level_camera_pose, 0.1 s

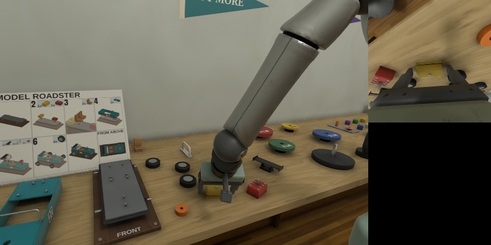R 111 389 545, 0 88 48, -100 0 -1, 88. Base. Camera 1250, 1 31 95, 100 -3 0
R528597386500588548400500499088 B500500500

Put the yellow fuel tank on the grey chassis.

R528597387500588548400500499088
